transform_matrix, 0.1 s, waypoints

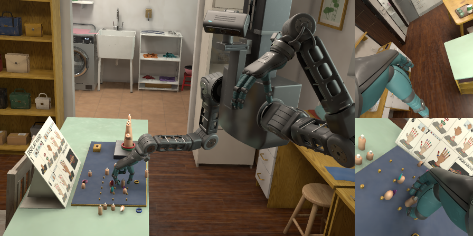R 446 -311 43, 1 -1 -100, 93 -37 1, 31, tips 15 24 124, 24 70 125, 7 70 125, -10 40 66. L 338 408 672, 0 0 -100, -100 0 0, 96, tips 15 12 123, 21 -106 124, 4 -106 125, -13 -107 122. Base. Camera 980 1189 980, -44 -83 -35, -89 45 7
right matrix: 0.368 0.930 0.008 0.446 0.930 -0.368 -0.009 -0.311 -0.006 0.011 -1.000 0.043; gripper: 0.031; thumb: 0.015 0.024 0.124; index: 0.024 0.070 0.125; middle: 0.007 0.070 0.125; ring: -0.010 0.040 0.066
left matrix: -0.001 -1.000 0.000 0.338 -1.000 0.001 0.001 0.408 -0.001 0.000 -1.000 0.672; gripper: 0.096; thumb: 0.015 0.012 0.123; index: 0.021 -0.106 0.124; middle: 0.004 -0.106 0.125; ring: -0.013 -0.107 0.122
base: 0.000 0.000 0.000

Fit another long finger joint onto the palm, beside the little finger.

right matrix: 0.376 0.927 0.016 0.446 0.927 -0.376 -0.008 -0.311 -0.001 0.018 -1.000 0.043; gripper: 0.025; thumb: 0.015 0.029 0.124; index: 0.024 0.065 0.125; middle: 0.007 0.064 0.125; ring: -0.010 0.041 0.065
